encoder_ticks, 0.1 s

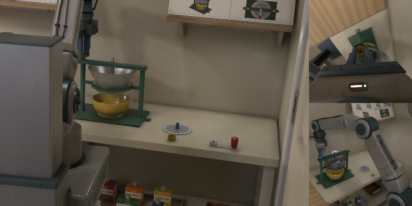R joints -1 36 8 73 -5 70 -55, 658 57 1044, 2 0 -100, 90 -43 2, 25. Torso joints 512. Camera -1149 -338 1468, 95 7 -31, 9 -99 6
2039,2459,2138,2882,1987,2842,1419,25,512

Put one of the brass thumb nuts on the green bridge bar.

1997,2463,2066,2877,2035,2843,1728,0,512
